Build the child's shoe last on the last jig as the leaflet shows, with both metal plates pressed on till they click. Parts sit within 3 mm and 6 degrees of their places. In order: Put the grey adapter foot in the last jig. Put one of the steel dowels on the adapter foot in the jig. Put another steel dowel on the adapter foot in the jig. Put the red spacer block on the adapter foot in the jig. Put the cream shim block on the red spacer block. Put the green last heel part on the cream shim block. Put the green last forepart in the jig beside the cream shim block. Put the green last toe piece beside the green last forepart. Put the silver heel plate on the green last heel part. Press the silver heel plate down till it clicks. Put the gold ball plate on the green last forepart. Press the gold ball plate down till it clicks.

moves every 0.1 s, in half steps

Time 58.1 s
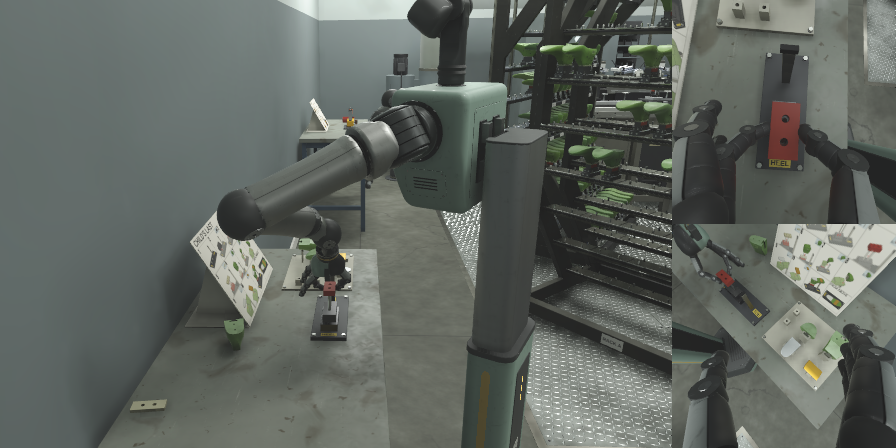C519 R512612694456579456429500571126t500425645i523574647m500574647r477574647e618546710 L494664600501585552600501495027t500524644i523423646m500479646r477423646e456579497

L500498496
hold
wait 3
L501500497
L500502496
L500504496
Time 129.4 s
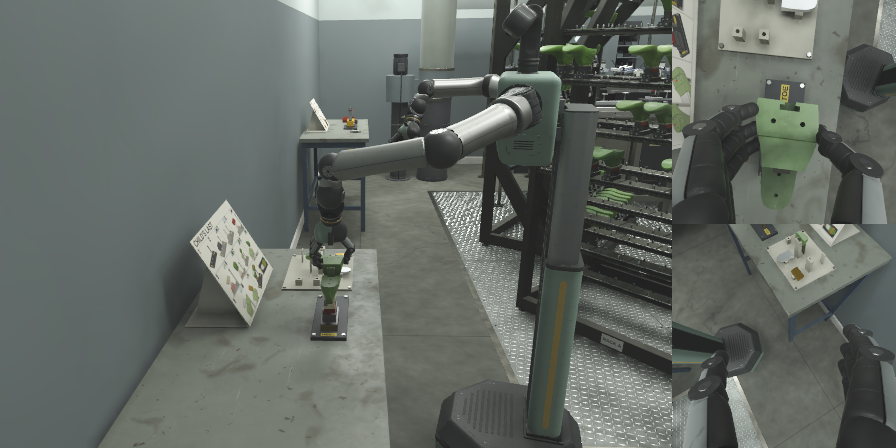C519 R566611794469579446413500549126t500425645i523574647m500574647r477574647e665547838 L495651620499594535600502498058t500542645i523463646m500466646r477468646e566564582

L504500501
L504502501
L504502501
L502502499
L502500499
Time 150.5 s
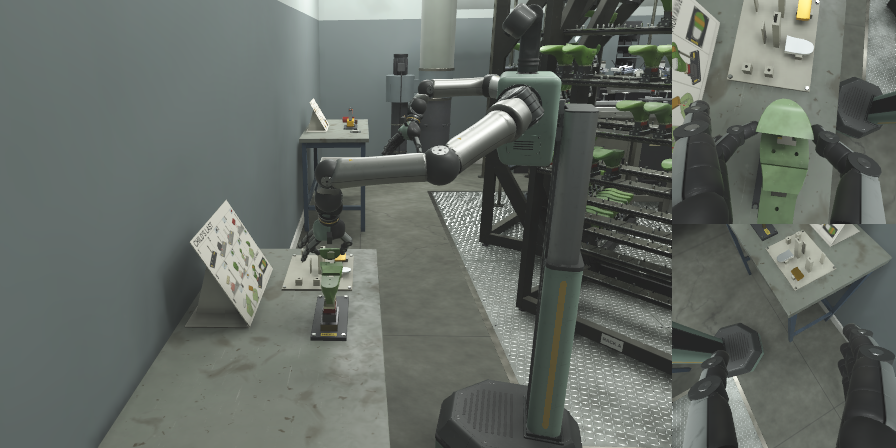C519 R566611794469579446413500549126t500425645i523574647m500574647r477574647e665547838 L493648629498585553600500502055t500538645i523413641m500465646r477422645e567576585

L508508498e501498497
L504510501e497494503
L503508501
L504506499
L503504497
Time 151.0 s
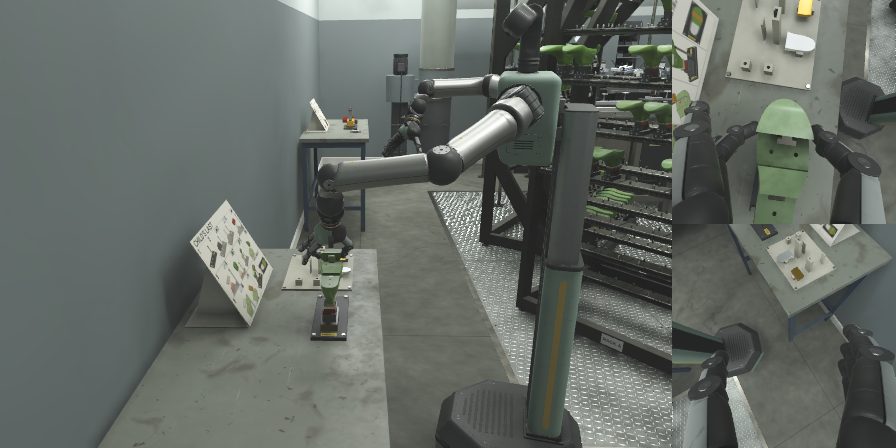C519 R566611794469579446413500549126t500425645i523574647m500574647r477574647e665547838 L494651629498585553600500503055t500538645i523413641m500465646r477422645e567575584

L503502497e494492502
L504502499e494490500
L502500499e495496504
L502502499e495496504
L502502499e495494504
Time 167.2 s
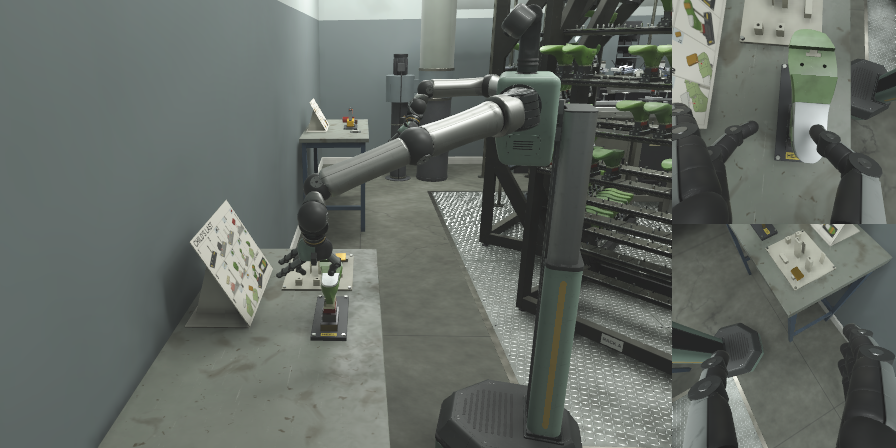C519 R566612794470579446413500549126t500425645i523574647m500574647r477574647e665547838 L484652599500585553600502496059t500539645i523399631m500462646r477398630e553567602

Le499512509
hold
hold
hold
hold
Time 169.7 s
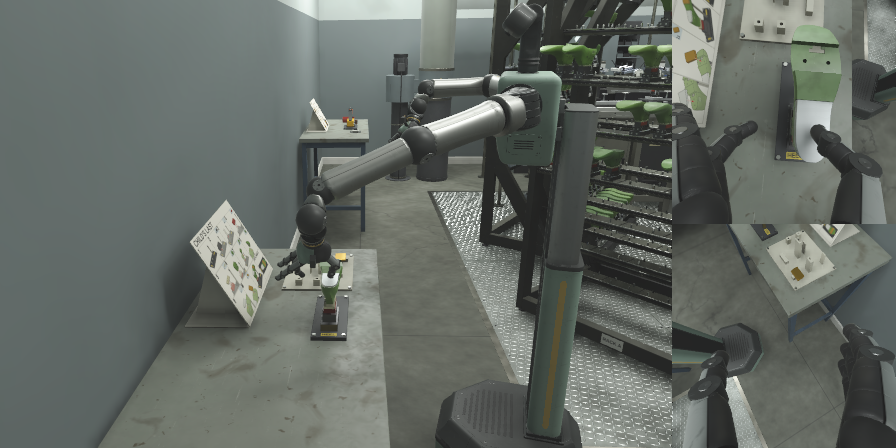C519 R566611794469579446413500549126t500425645i523574647m500574647r477574647e665547838 L484652599500585553600502496064t500542645i523399631m500460647r477398629e554564600

L477456532505484503500t500511500m500489500
L472460551506476500500
L482476562506476500500
L492488561506478500500t500502500
L495490558506478500500
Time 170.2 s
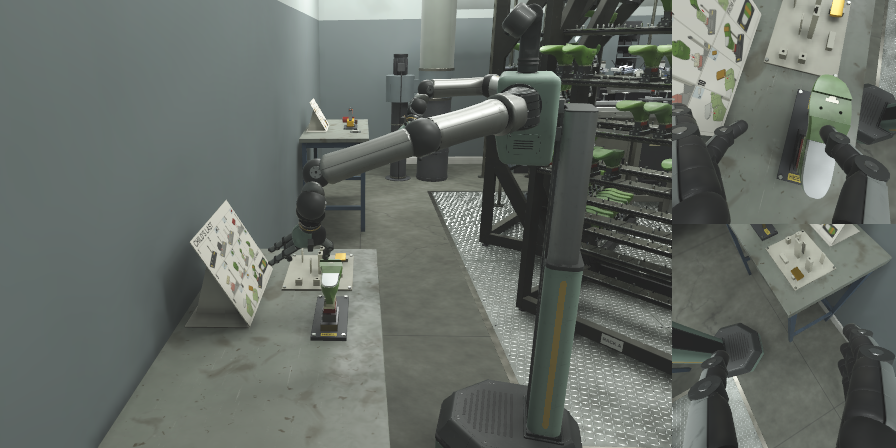C519 R566611794469579446413500549126t500425645i523574647m500574647r477574647e665547838 L478645610490582556599503513084t500552645i523399631m500450647r477398629e556560593

L496490562505478503500
L497492578505474503500
L500494592507468502500
L502498606508464504500
L509502621506462505500
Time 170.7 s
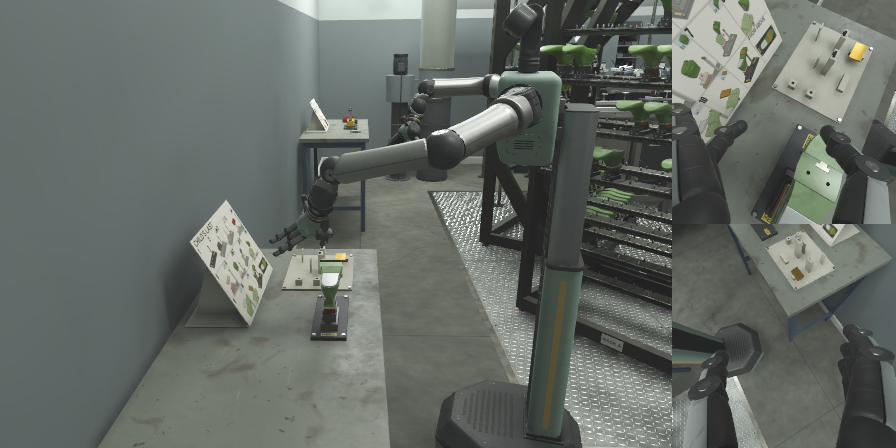C519 R566611794469579446413500549126t500425645i523574647m500574647r477574647e665547838 L476643634473579555591502542085t500552645i523399631m500450647r477398629e568565580

L515508636506458505500
L520514636505456503500
L521518628503458501500
L521518613500464500500
L521520600500468500500e480558557
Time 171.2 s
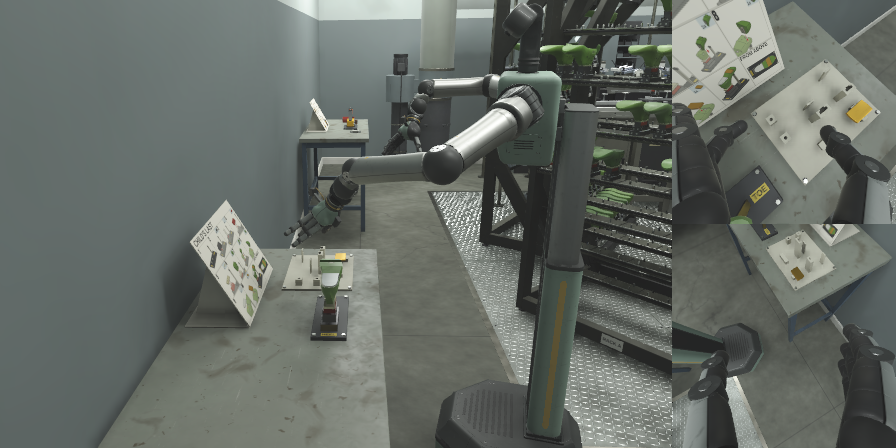C519 R566611794469579446413500549126t500425645i523574647m500574647r477574647e665547838 L480647669453578542569502573085t500552645i523399631m500450647r477398629e567576585

L522522598498468501500e497600576
L527530600497466497500e511630601
L532538601496464495500e519628622
L535544606496462495500e526610635
L544554612496458493500e534594642
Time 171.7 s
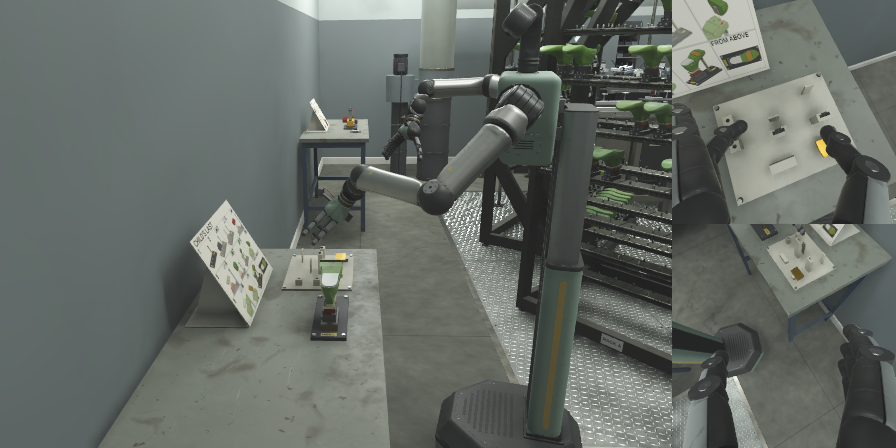C519 R566611794469579446413500549126t500425645i523574647m500574647r477574647e665547838 L487656696445580524541501591085t500552645i523399631m500450647r477398629e570606613

L552566605495456491500e538574635
L555574588495460491500e535548611
L555580560496468493500e531532580
L548576533498476494500e527522552
L535570510499486498500e525516532
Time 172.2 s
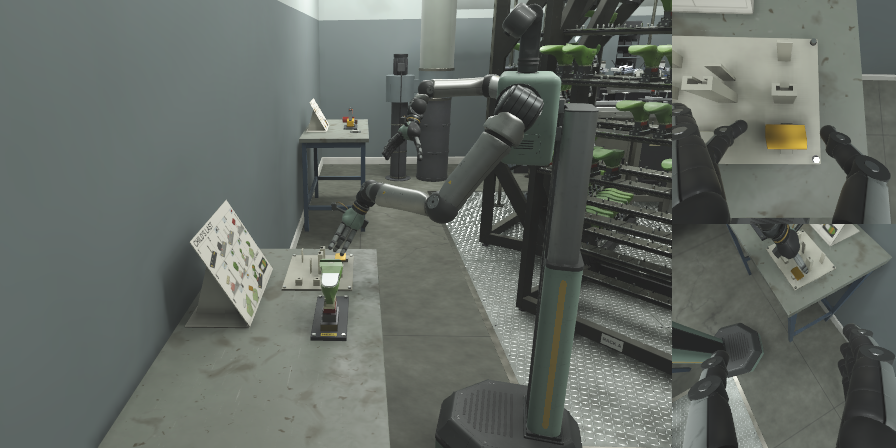C519 R566612794469579446413500549126t500425645i523574647m500574647r477574647e665547838 L500676717448586503508501600085t500552645i523399631m500450647r477398629e580620639

L519558500500494500500e519512521
L510542497500498500500e511508515
L503526497e504504511
Le500500508
hold
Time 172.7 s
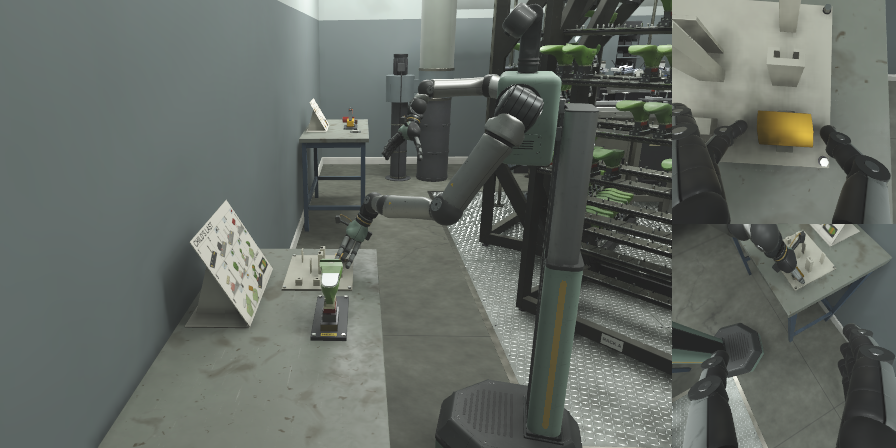C519 R566612794469579446413500549126t500425645i523574647m500574647r477574647e665547838 L503687717449586501505501600085t500552645i523399631m500450647r477398629e584622642

L501498497
hold
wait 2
L501500496
L498500494
hold
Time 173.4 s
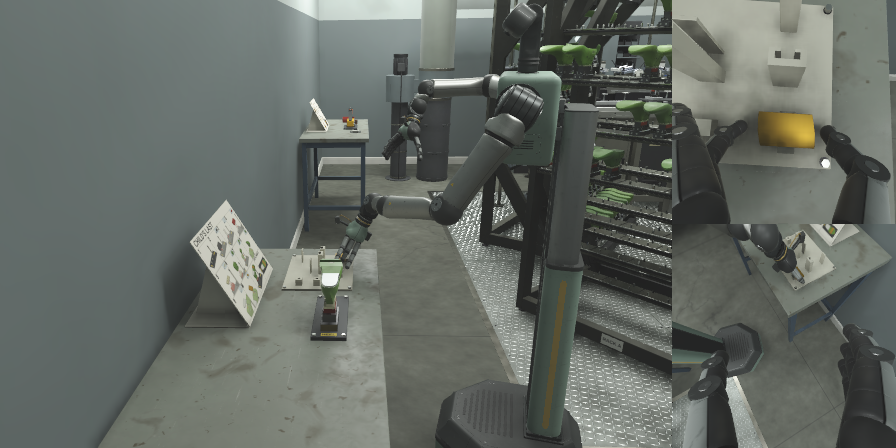C519 R566612794469579446413500549126t500425645i523574647m500574647r477574647e665547838 L502687717449586502505501600085t500552645i523399631m500450647r477398629e584622642

hold
hold
L504498499503498501500t500496500i500498498m500503500
L504496501t500492500m500507500
L502498499503500501500t500489500m500510500e506504505
Lt500490500i500498498m500512500e504502507
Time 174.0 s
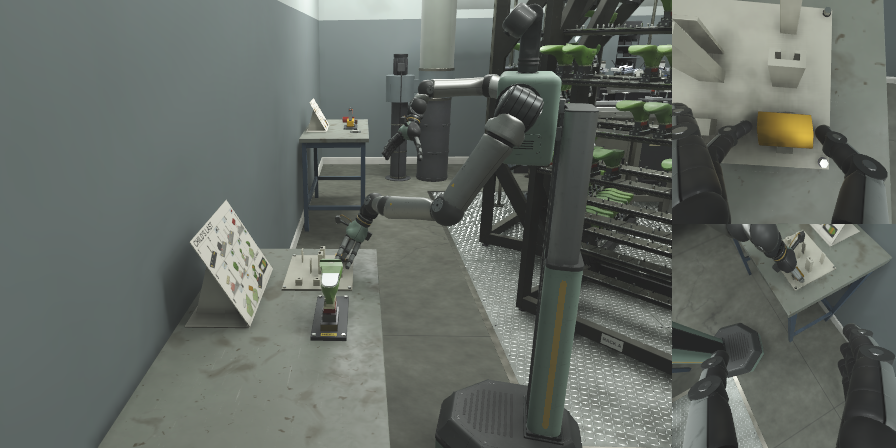C519 R566612794469579446413500549126t500425645i523574647m500574647r477574647e665547838 L502687717448585502505500600073t500546645i523399631m500455647r477398629e584622642

Lm500512500
Lt500505500m500505500
Lt500503500i500498498m500505499
Lt500494500i500501500m500516498r500504503
Lt500484499i500504503m500527494r500506505
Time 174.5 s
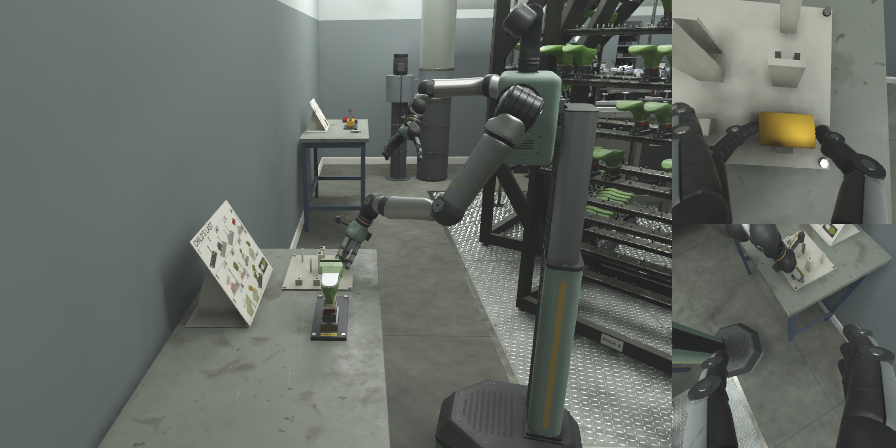C519 R566612794469579446413500549126t500425645i523574647m500574647r477574647e665547838 L502687717448585503505500600062t500545645i523402633m500465646r477400631e585622642

Lt500482498i500506505m500528493r500506505
Lt500478496i500505504m500530491r500506505
Lt500477496i500503502m500530491r500506505
L501496497i500503502r500507505
L501486497t500479497r500507504
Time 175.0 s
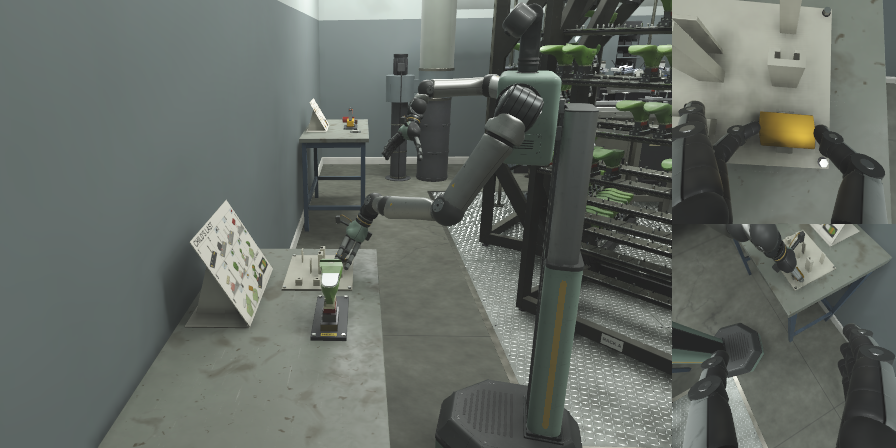C519 R566612794469579446413500549126t500425645i523574647m500574647r477574647e665547838 L502686717448585503505500600060t500543645i523410639m500466646r477409638e585622642

L501472497501502502500i500503502r500505503e504504501
L501454491501508504500i500503502r500506503e510506486
L502440479500516506500r500507504e510506465
L498430454502526512500e519508435
L495426430504536513500r500506503e536514415
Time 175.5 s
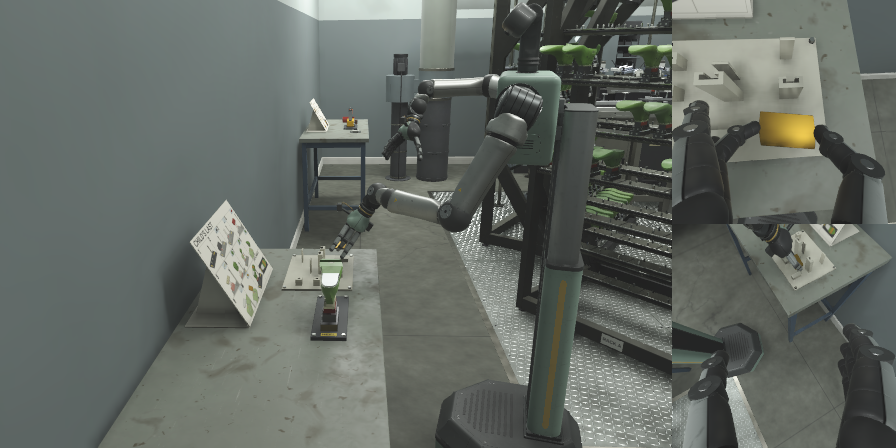C519 R566612794469579446413500549126t500425645i523574647m500574647r477574647e665547838 L502672711443582512520500598060t500543645i523412641m500466646r477418643e588624632

L492428406507544515500e557516413
L490432388507550515500e566514423
L489442380506552513500i500501500r500502501e547502435
L489452378506550511500e515486434
L486460376506550505500e484464423
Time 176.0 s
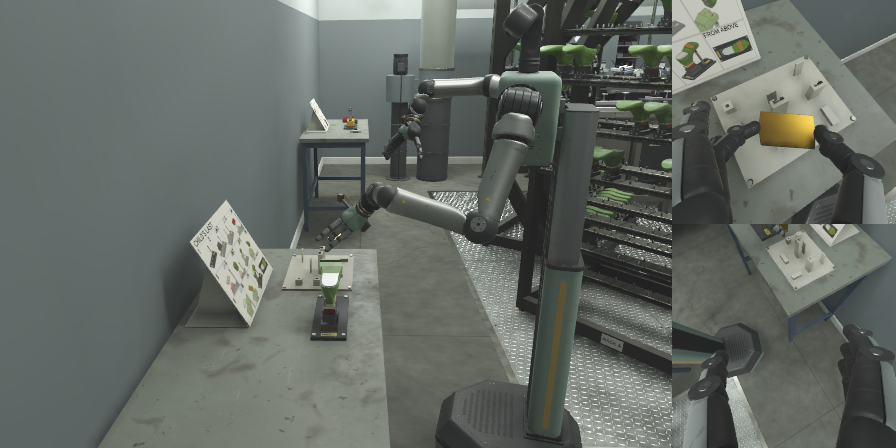C519 R566611794469579446413500549126t500425645i523574647m500574647r477574647e665547838 L499656681446573542562501578060t500543645i523414641m500466646r477422645e601625611

L486464370504552501500i500504502r500501500e458440406
L486466368501554497500e443422405
L488468368498554494500i500505503e433398406
L487470372494554494500e422374413
L486476375489552493500e416362434
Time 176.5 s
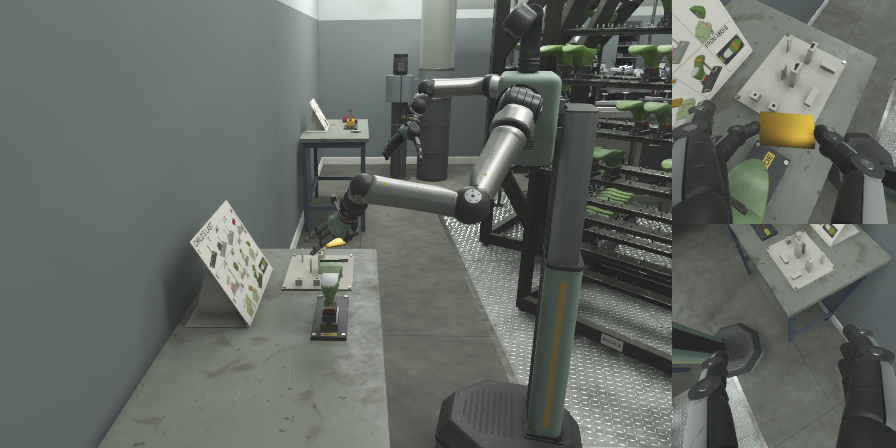C519 R566611794469579446413500549126t500425645i523574647m500574647r477574647e665547838 L496649650471575560591501542060t500543645i523418644m500466646r477423645e587602585

L489482392487544493500e423384470
L491486411488536495500e433416500
L494490427488534495500e433426519
L497494442487532498500e436428524
L498498453487530500500e443432531
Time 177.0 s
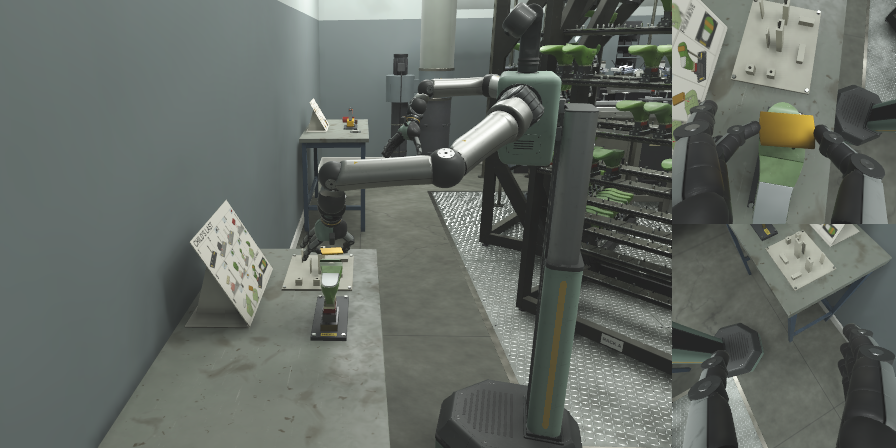C519 R566611794469579446413500549126t500425645i523574647m500574647r477574647e665547838 L494646626498583556600500504060t500543645i523419644m500466646r477422645e569577583

L500506466489522499500e456454533
L501512483494512500500e472478525
L503512497496506499500
hold
hold
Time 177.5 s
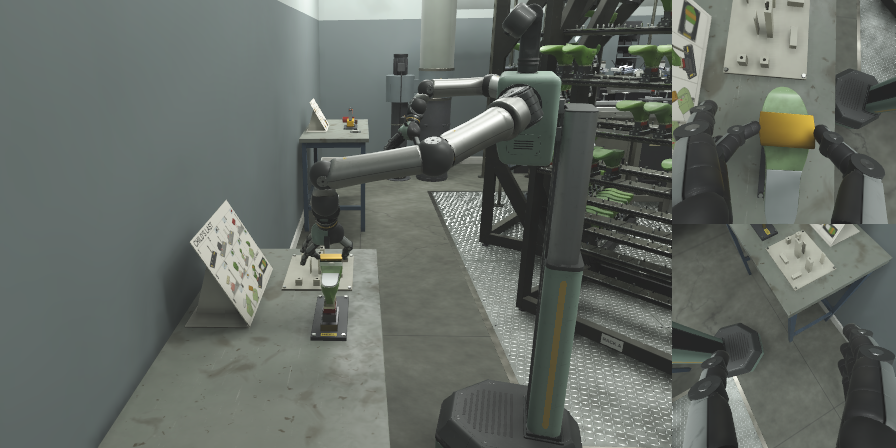C519 R566611794469579446413500549126t500425645i523574647m500574647r477574647e665547838 L493649622503585552600500495060t500543645i523419644m500466646r477422645e563570588

hold
hold
L504498501
L506500505
hold
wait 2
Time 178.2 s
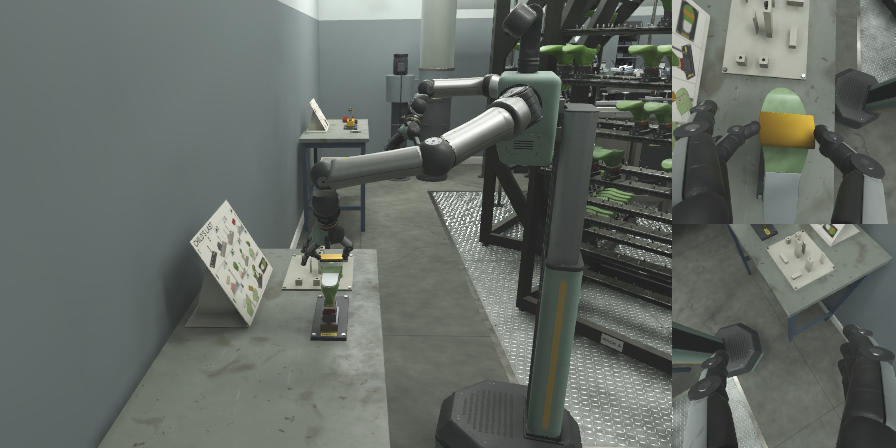C519 R566611794469579446413500549126t500425645i523574647m500574647r477574647e665547838 L494649623503585552600500495060t500543645i523419644m500466646r477422645e563571587

L502498499501498502500
L501502497501496504500
L501504497502496506500e510500486
L504506499e504498492
L504508501e497498503
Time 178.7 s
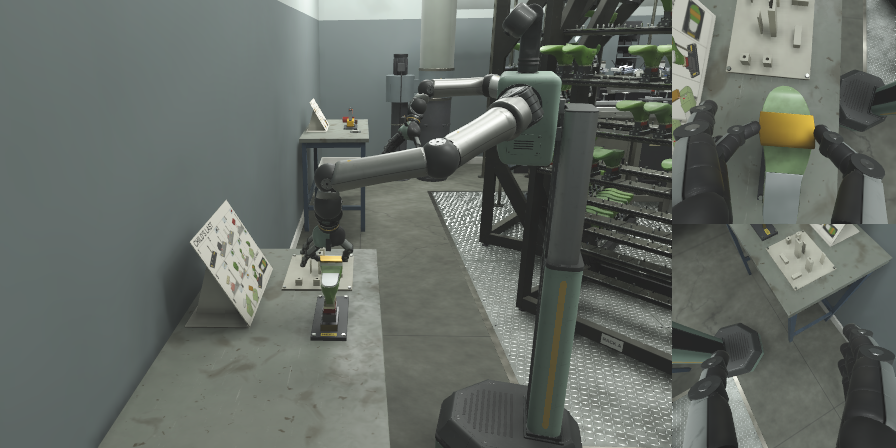C519 R566611794469579446413500549126t500425645i523574647m500574647r477574647e665547838 L493651622499585553600502497060t500543645i523419644m500466646r477422645e565571585

L503506501e495498506
L503502501e495496504
L504502501e495496504
L504502499e495496506
L504504499e495498506
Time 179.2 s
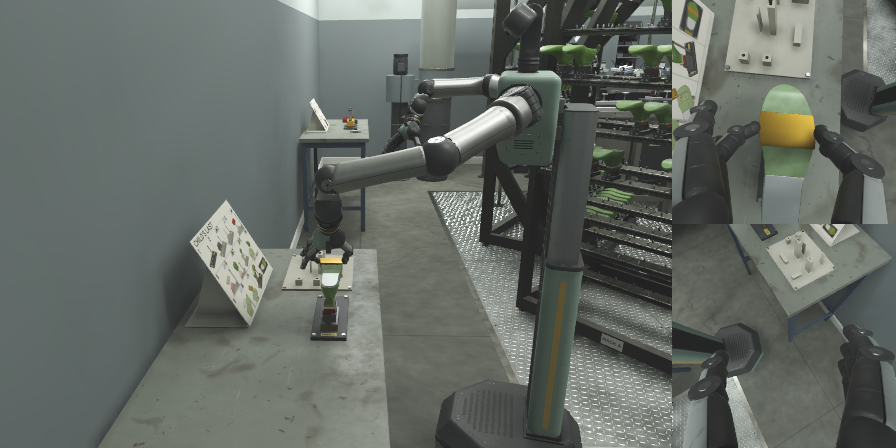C519 R566611794469579446413500549126t500425645i523574647m500574647r477574647e665546838 L493652622499585553600502497060t500543645i523419644m500466646r477422645e565570585

L504504501e497498503
L503504501e494498506
L503508501e492500509
hold
L504496501
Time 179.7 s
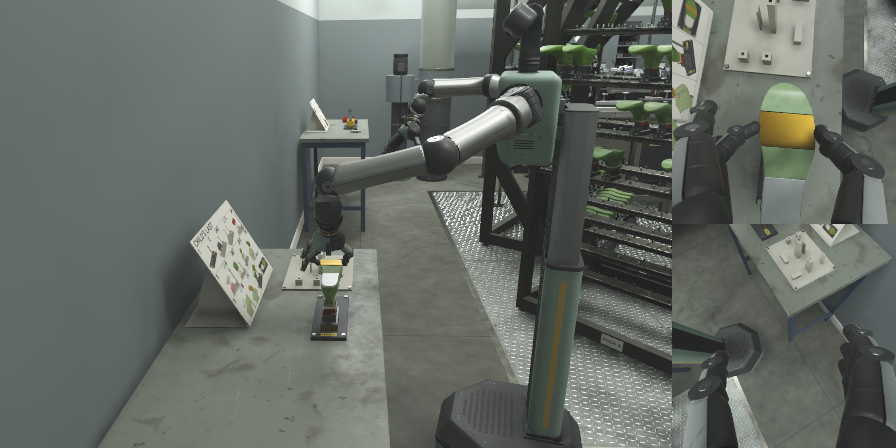C519 R566611794469579446413500549126t500425645i523574647m500574647r477574647e665547838 L493654623499585553600502497060t500543645i523419644m500466646r477422645e565569585

hold
hold
hold
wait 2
Lt500483498m500525494
Lt500493500m500510499
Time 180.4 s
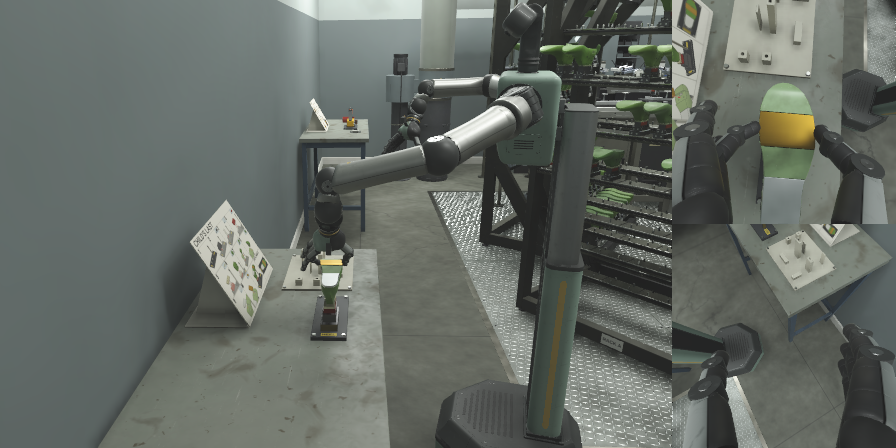C519 R566611794469579446413500549126t500425645i523574647m500574647r477574647e665547838 L493654623499585553600502497060t500543645i523419644m500465646r477422645e565569584

Lt500501500m500500501
Lm500499500
Lt500501500
Lt500501500m500500499
Lt500503500m500499499
L503496501t500507500i500494496m500493500r500493497
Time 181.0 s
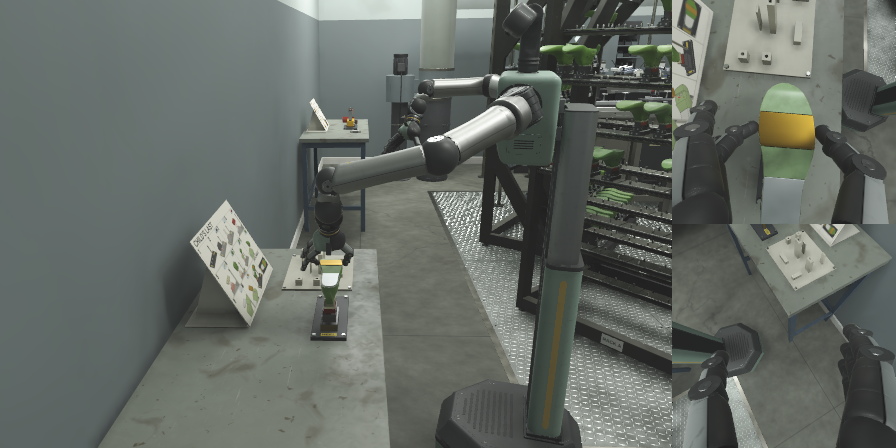C519 R566611794469579446413500549126t500425645i523574647m500574647r477574647e665547838 L493654623499585553600502497065t500546645i523419644m500463646r477422645e565569584

L502490499t500509500i500488493m500489500r500484491
L502482499t500505500i500487492m500491500r500483491
L489472499t500501500i500487491m500495500r500485490
L475468500t500498500i500491493r500489492e467480534
L463482501t500497500i500491493r500493494e448476560
